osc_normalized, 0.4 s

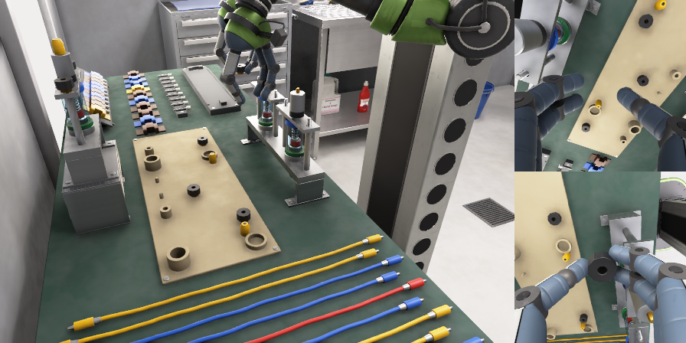R 320 -152 205, 1 0 -100, -100 5 -1, 18, tips 0 -18 145, 12 17 146, -12 17 146. L 367 59 218, -2 0 -100, 94 33 -2, 33, tips 0 26 145, 12 -24 146, -12 -24 146. Base. Camera 605 718 478, -30 -79 -53, -93 36 -2

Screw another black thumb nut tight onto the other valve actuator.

[-0.203, 0.038, -0.018, -0.006, -0.009, 0.051, 0.94, 0.000, 0.000, 0.000, 0.000, 0.000, 0.000, 0.000, 0.000, 0.000, 0.383, -0.062, -0.398, -0.010, -0.009, -0.259, 0.48, 0.000, 0.000, 0.000, 0.000, 0.000, 0.000, 0.000, 0.000, 0.000, 0.000, 0.000, 0.000]
